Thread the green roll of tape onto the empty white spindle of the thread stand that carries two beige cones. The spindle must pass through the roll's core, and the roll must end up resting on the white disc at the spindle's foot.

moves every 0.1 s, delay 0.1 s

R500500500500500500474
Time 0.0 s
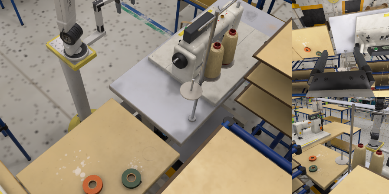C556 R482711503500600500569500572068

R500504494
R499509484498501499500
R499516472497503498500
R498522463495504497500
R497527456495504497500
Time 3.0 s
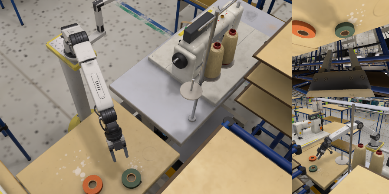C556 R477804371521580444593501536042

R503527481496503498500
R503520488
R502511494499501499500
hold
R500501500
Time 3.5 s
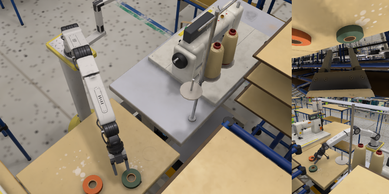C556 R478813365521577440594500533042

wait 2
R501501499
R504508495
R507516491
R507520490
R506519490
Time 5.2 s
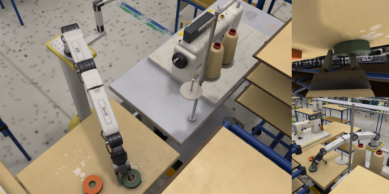C556 R481825360521577440594500533032

hold
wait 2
R500492501500499500500
R501482501500498500500
R501471503500497500500
R502463506500496500500
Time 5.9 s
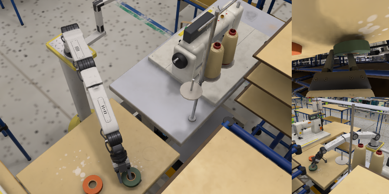C556 R481818360522577441594500535032

R503456511500495500500
R504452515500495500500
R505451519500495500500
R505452522500495500500
R506453524500495500500
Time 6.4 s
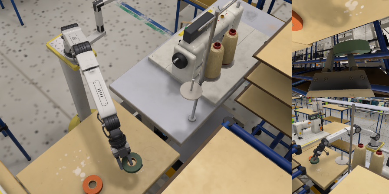C556 R483794369528577443590500544032

R507454525500495500500
R509455526500495500500
R510456528500495500500
R510457529501495500500
R511458530501495500500
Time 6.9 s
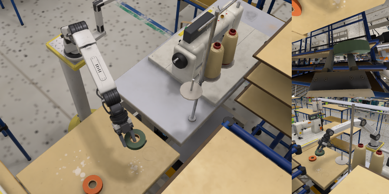C556 R488768384533577446585500552032

R513459531500495500500
R514460531500495500500
R516460531500495500500
R518461531500495500500
R521463532500495500500
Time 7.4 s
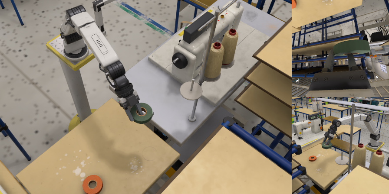C556 R496749399537577449581500559032

R523464531500496499500
R527466530500496499500
R530469528500495500500
R531476523500495500500
R529482517500496500500
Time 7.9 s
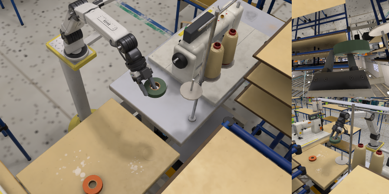C556 R510732415542577452575500566032

R524489510
R517494505500498500500
R509498502
hold
hold
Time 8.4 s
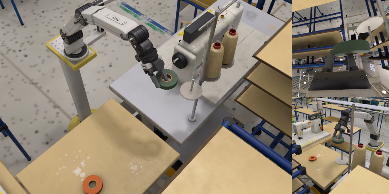C556 R518729418543577453573500568032

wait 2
R512500501499500499500
R525500503497499497500
R535501505496498496500
R539501505496497495500
R538502504496497496500
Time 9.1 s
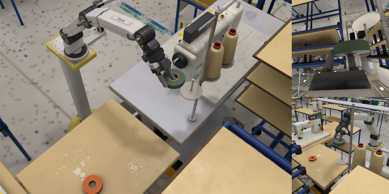C556 R529729419547573451572500569031

R533503504496498496500
R524504503497499497500
R516504502498499498500
R509506500
R504508500501500501500
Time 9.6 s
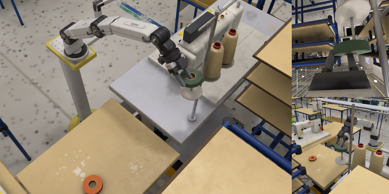C556 R542731420552568449570500571031

R501512500502500502500
R500515501503500503500
R500520501504500504500
R500524500505500505500
R500525500505500505500
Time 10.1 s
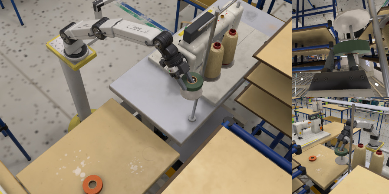C556 R543739421549573452570500571031

R500523500504500504500
R500519500503500503500
R499515500503500503500
R499511500503500503500
R500507500502500502500
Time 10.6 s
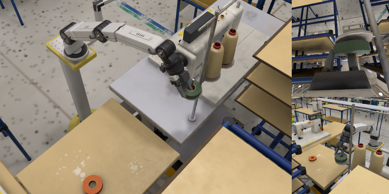C556 R543750421543580458570500571031

R500504500
R500504500501500501500
hold
hold
R500500500500500500500
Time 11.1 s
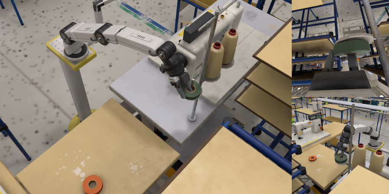C556 R543750421543580458570500571031

hold
hold
hold
R500500500500500500510
R500500500500500500507
hold
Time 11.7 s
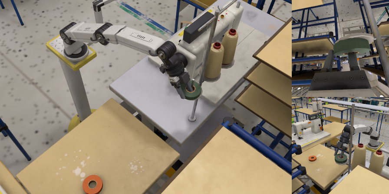C556 R543750420543580458570500571038

hold
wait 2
R499499502501500501500
R497494504500499500500
R496489506498499499500
R492483508497500498500
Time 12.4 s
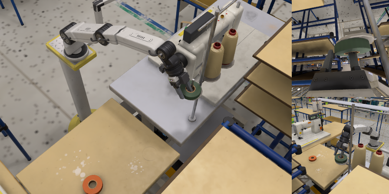C556 R542748421543580458570500572038

R489483509498500497500
R481480513
R473481518
R468482519
R467485518
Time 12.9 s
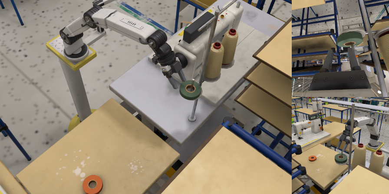C556 R530738429546577456569500572038

R471489514
R477493511
R486497506
hold
hold
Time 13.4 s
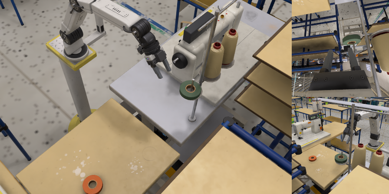C556 R520734434546577456570499572038

R500500500
hold
hold
hold
hold
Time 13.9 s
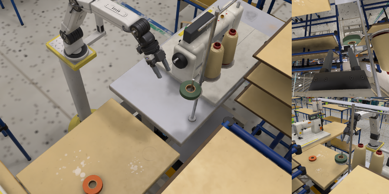C556 R520734434546578456570500572038

hold
hold
hold
hold
hold
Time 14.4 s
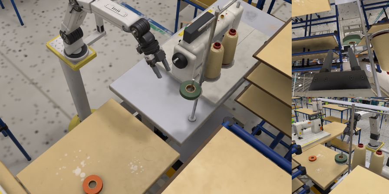C556 R520734434546578456570500572038

done
